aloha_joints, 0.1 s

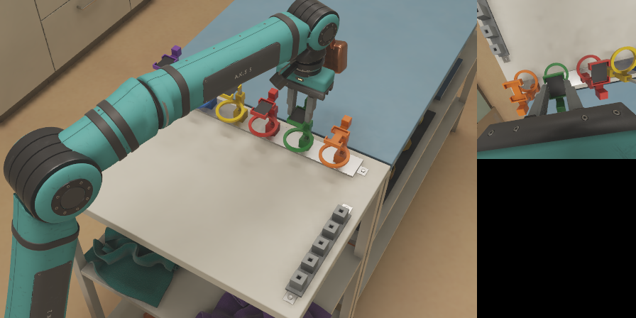R joints -2 14 78 0 90 -19, 790 31 154, -4 -1 -100, -37 93 1, 30. Camera 101 -671 1089, 40 54 -74, 80 -60 -1
[-0.043, 0.241, 1.366, -0.005, 1.573, -0.332, 0.28]

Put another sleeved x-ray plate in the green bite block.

[-0.039, 0.214, 1.404, 0.006, 1.495, -0.335, 0.25]
